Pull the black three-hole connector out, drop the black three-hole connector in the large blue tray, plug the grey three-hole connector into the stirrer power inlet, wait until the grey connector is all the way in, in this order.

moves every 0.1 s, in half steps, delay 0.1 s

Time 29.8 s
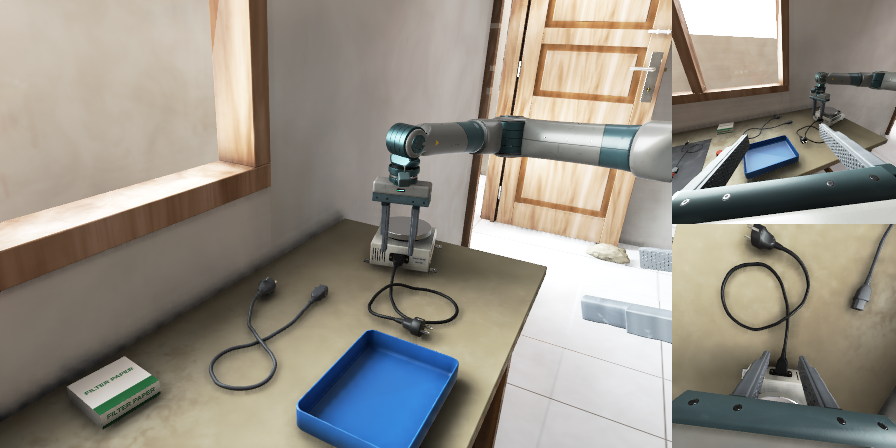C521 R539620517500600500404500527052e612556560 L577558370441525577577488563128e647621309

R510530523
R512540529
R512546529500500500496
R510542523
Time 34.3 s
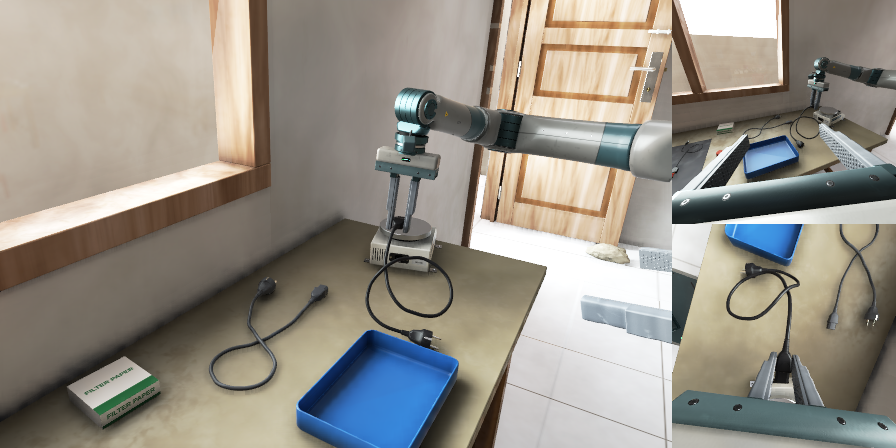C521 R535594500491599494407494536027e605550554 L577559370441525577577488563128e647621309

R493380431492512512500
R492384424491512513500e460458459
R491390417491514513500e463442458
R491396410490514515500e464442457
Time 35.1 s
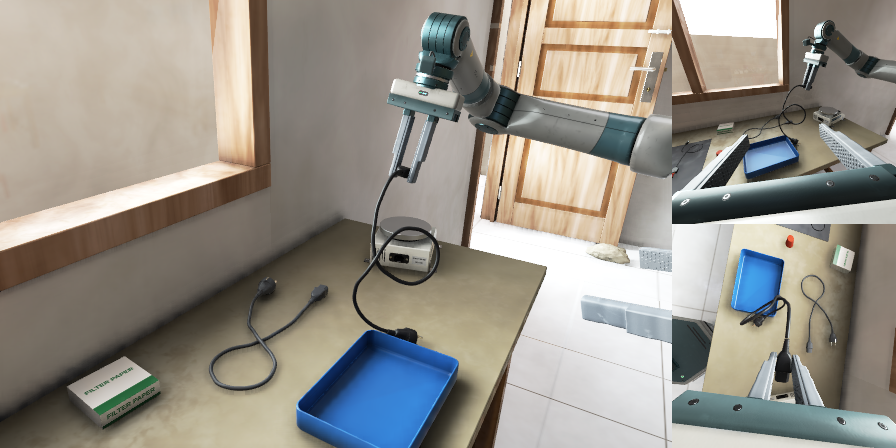C521 R532560472475596487416484552027e592535539 L577558370440525577577488563128e647621309

R487448374489514517500
R488458372489514517500
R488468367490514515500
R488478367488514514500
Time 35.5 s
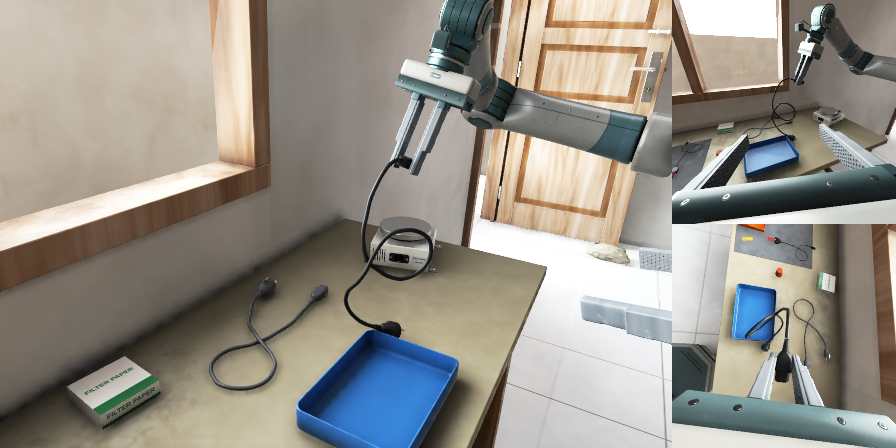C521 R529551451465592485422480560027e584530526 L577559370441525577577488563128e647621309

R486484367489512512500
R488488372491512513500
R489488386492510512500
R492490403493508510500
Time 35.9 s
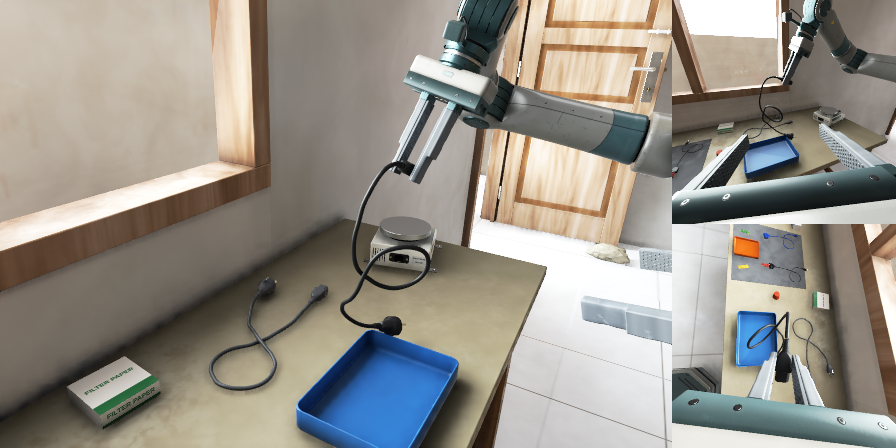C521 R526549429458589483428478566027e577528510 L577559370440525577577488563128e647621309

R496492430494506508500
R497492453495504506500
R499494475
hold
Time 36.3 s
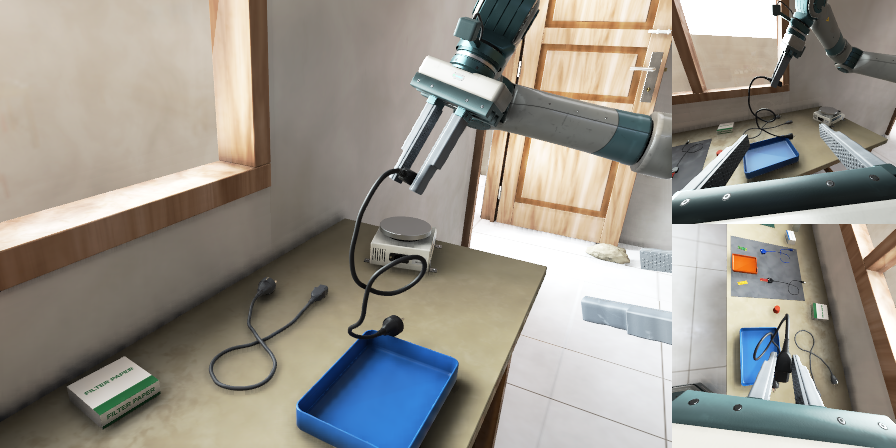C521 R525548418454587483432477570027e575527503 L577559369441524577577488563128e647621309

hold
hold
hold
R503498499499500502500
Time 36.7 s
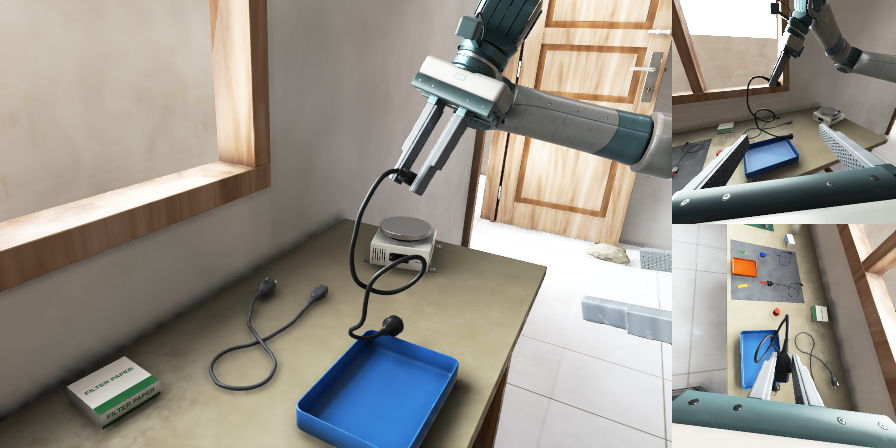C521 R525548417453587482432478570027e575527502 L577558369441524577577488563128e647621309

hold
R502504501
R502514501
R502534501
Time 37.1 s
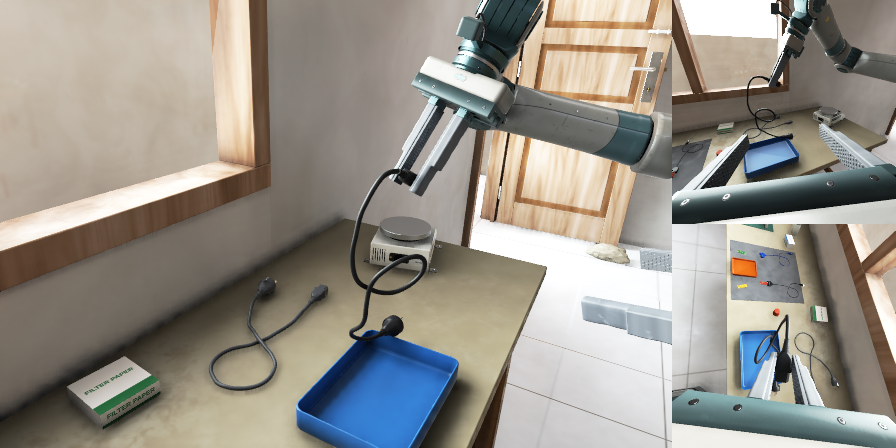C521 R525549417453586482432477570027e575528503 L577559369441524577577488563128e647621309

R502560501
R500588500
R498610499
R499624497
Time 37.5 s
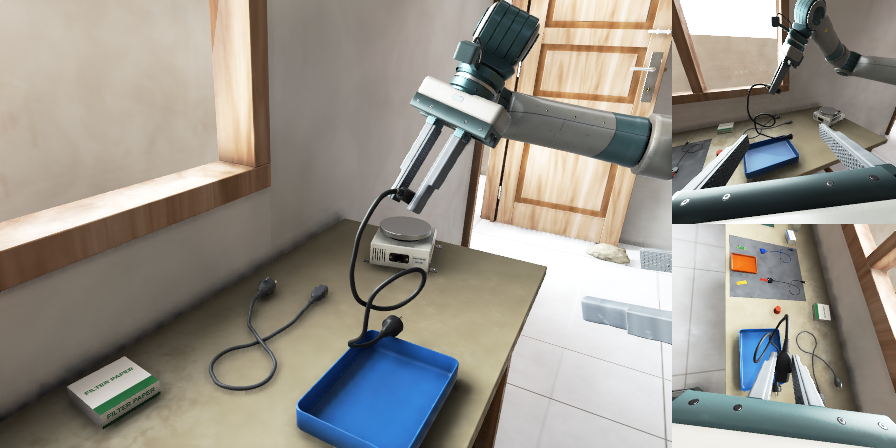C521 R524559417453586482432477570027e575535505 L577558369441524577577488563128e647621309

R498628499
R498630499e504570518
R498630499
R498630499
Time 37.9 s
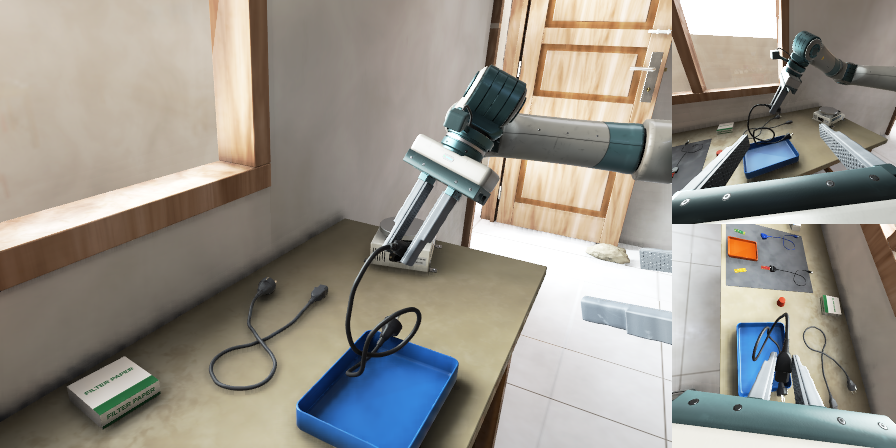C521 R524581417453586482432477570027e575547508 L577559369441524577577488563128e647621309

R501630498
R500630500
R500626500
R500618500
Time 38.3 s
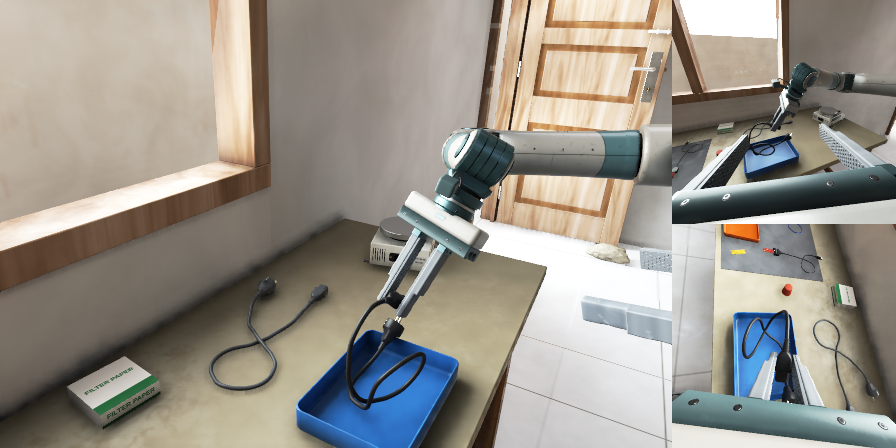C521 R523603416453586482432477570027e576560510 L577558369441524577577488563128e647621309

R500608500
R500594500
R503578499
R503558499
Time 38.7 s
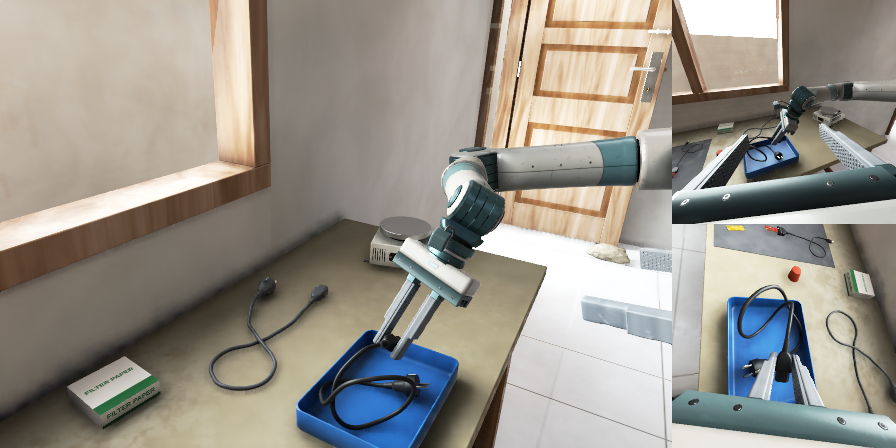C521 R523621416453586482432477570027e578569510 L577558370441524577577488563128e647621309

R503538499
R502522501
hold
R502502501501500498523
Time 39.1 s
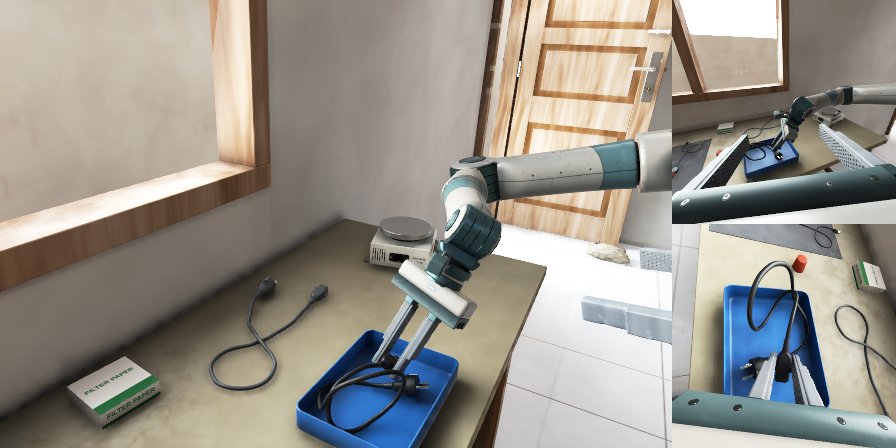C521 R523628416452586482432477570027e579572510 L577558370441524577577488563128e647621309

hold
R503500499
hold
hold
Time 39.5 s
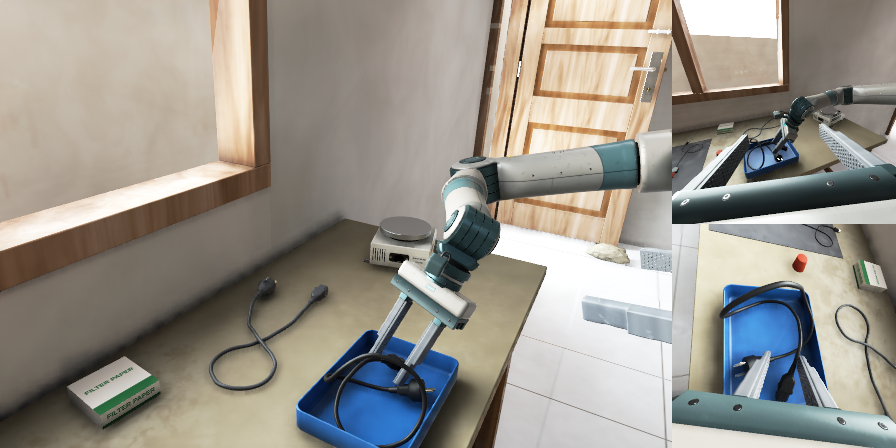C521 R523628416453586482432478570049e579572510 L577558369441524577577488563128e647621309

hold
hold
R504494500
R508486502
R513468505
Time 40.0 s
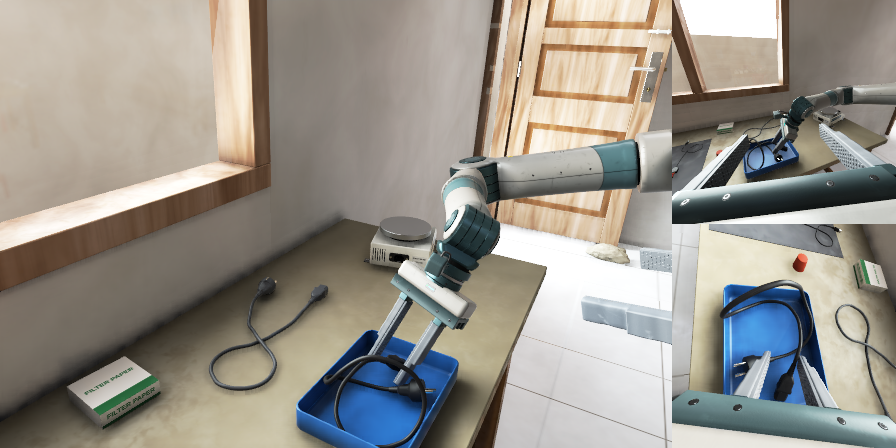C521 R523627416453587482432478570050e579572510 L577559369441524577577488563128e647621309

R516450508e497472510
R519432515500498500500e497462514
R518426523501496498500e500458522
R508432538500492496500e506456537
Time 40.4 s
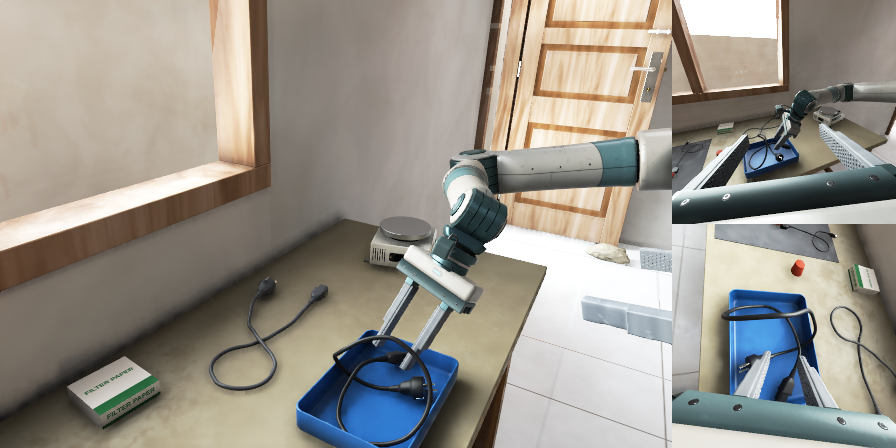C521 R526618418453586482431478569050e578566513 L577558369441524577577488563128e647621309

R496444556502488492500e514464548
R480462578501484489500e522470561
R467476593501480485500
R455488605499478484500
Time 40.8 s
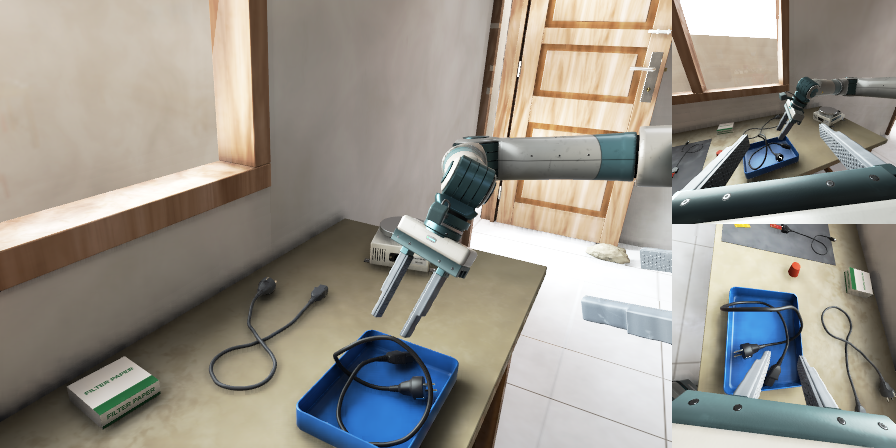C521 R523611430460589479425481563050e582561522 L577558369441524577577488563128e647621309

R449494611500476482500
R447498615500476482500
R446498616500476482500
R447500615500476482500
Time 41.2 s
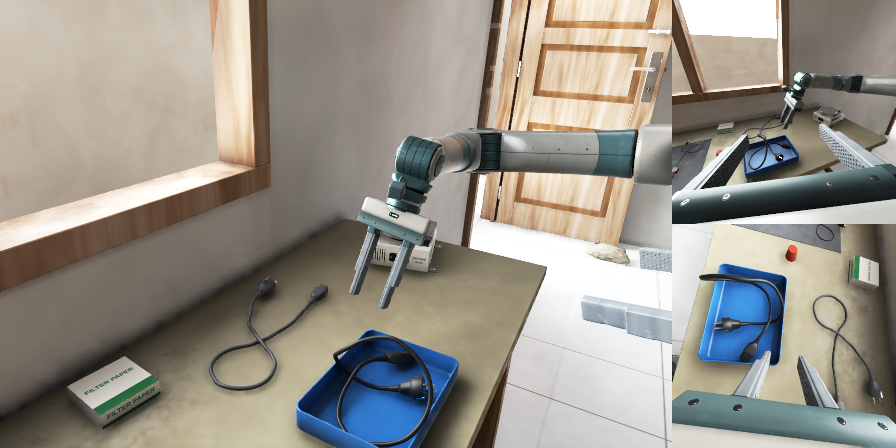C521 R514610448473593474415490552050e586558531 L577558370441524577577488563128e647621309

R447504615499476484500
R450512609500480487500
R451520603501484489500
R455532596502488492500
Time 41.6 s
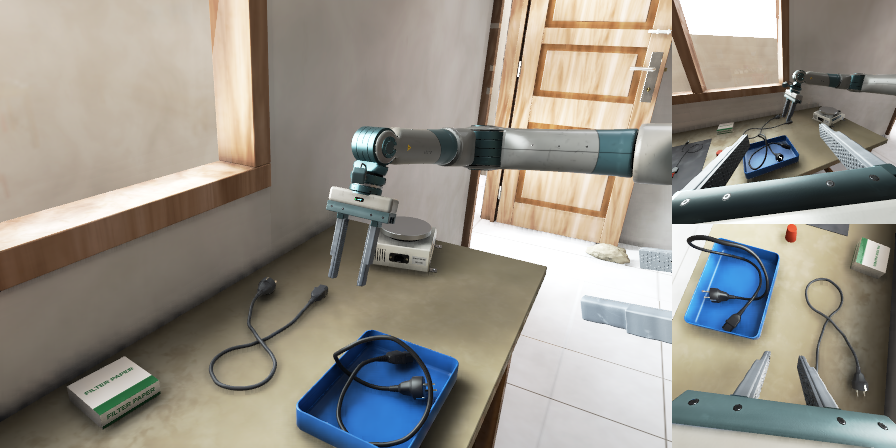C521 R505612467485595471409498541050e587558532 L577558370440525577577488563128e647621309

R456540590
R460546585
R460548581
R466544570502500501500
